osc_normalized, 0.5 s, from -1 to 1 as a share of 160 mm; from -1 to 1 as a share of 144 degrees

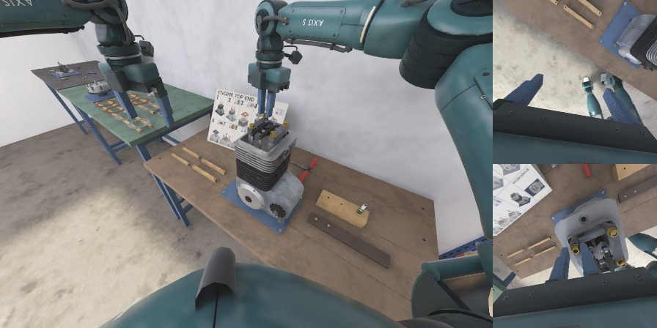R 573 -127 362, 0 0 -100, -83 -55 0, 21. L 525 183 386, 0 0 -100, -46 -89 0, 110. Base. Head -7 43. Camera 111 -10 583, 73 -9 -68, -13 -99 0

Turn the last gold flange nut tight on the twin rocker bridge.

[-0.007, 0.005, 0.001, 0.000, 0.000, 0.445, 0.62, 0.000, 0.000, 0.000, 0.000, 0.000, 0.000, -1.00, 0.000, 0.000, 0.000, 0.000, 0.000]
